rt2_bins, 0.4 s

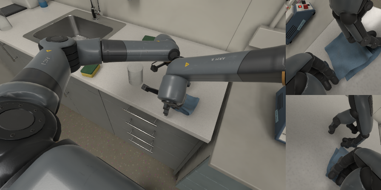R 465 111 28, -13 1 -99, 99 -7 -13, 37, tips 17 20 123, 26 74 125, 6 73 124, -13 41 67. L 611 141 22, 17 14 -98, -6 99 13, 36, tips 16 -21 123, 26 -73 124, 6 -73 125, -13 -41 66. Camera 115 38 555, 53 31 -79, 50 -87 0

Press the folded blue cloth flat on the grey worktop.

0 127 128 129 128 126 129 137 128 124 128 128 132 127 128 133 128 128 128 128 128 128 128 128 128 128 159 128 128 128 128 128 128 128 128 128 128 128 128
